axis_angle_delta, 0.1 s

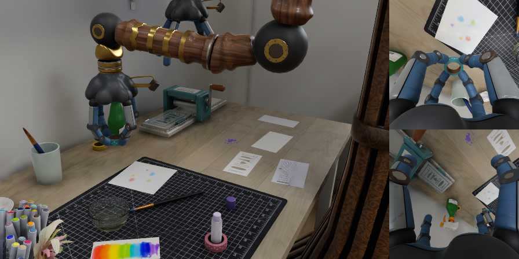R 520 -8 1038, 0 0 -100, 0 100 0, 195, tips 0 -110 179, 109 0 179, 0 109 179, -109 0 179. L 547 314 863, 1 1 -100, -99 16 -1, 40, tips 0 30 178, 30 0 178, 0 -30 178, -28 0 178. Camera -100 965 1251, 48 -79 -38, -85 -52 1

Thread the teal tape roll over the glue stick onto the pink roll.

right position: 0.0 0.0 0.0; rotation: -0.37 -0.93 0.06 0.1
left position: -5.2 1.8 0.3; rotation: -0.59 0.81 0.03 0.7; gripper: 2.5; thumb: 0.0 -1.0 -0.5; index: -1.5 -0.1 -0.8; middle: 0.0 1.6 -0.8; ring: 1.4 0.0 -0.7
